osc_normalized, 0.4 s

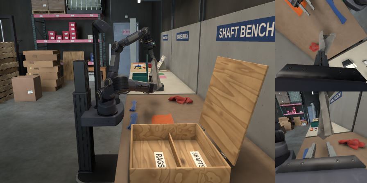R 399 -23 1010, 9 98 -15, 100 -9 0, 36. L 433 162 1232, 26 -2 -97, -61 77 -18, 2. Base. Camera 287 -1751 1374, 1 97 -23, 100 -1 -1

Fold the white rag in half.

[0.000, 0.012, 0.002, 0.003, -0.006, 0.000, 0.35, -0.009, 0.001, -0.004, 0.059, -0.037, -0.135, 0.97, 0.000, 0.000, 0.000]
